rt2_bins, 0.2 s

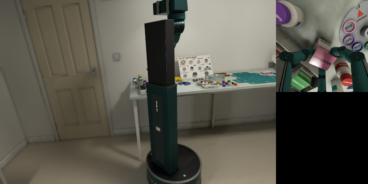R 264 459 929, 0 0 -100, 97 -26 0, 46, tips 0 -30 152, 28 16 152, -28 16 152. Base. Camera -993 -839 1396, 58 75 -31, 77 -63 -9

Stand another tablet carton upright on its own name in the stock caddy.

0 131 120 150 128 128 120 201 128 128 128 128 128 128 128 128 128 128 128 128
